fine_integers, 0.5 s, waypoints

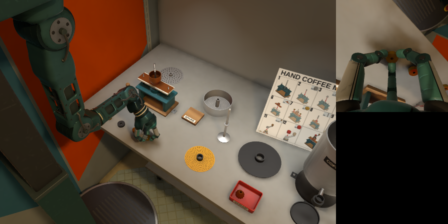R 314 -36 771, 0 0 -100, -25 97 0, 21, tips 0 -19 152, 16 9 152, -17 10 152. Base. Camera -157 -611 1774, 48 45 -75, 67 -74 -2
31389,-3593,77054,-3996,31122,-2,2130,0,-1876,15208,1622,936,15249,-1677,968,15213,0,0,0

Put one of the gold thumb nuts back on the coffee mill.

34442,-2443,86139,-4594,31028,111,609,0,-777,14725,217,134,14543,-366,162,14511,-10,1,2
